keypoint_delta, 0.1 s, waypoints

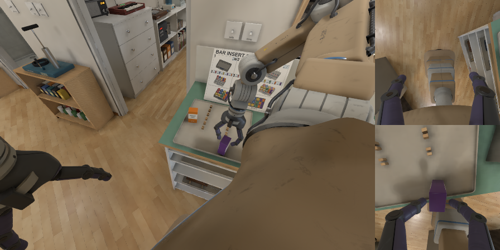R 167 520 378, -7 99 -12, 84 0 -55, 45, tips 0 -31 146, 0 31 147. L -219 300 69, 0 100 0, 64 0 77, 126, tips 0 75 146, 0 -74 147. Base. Head -50 48. Camera 610, 0 75 67, 100 0 0

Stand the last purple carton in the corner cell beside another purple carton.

R500501500515500491486500510t500511500i500489500 L500500500500500500500500500 B501500500
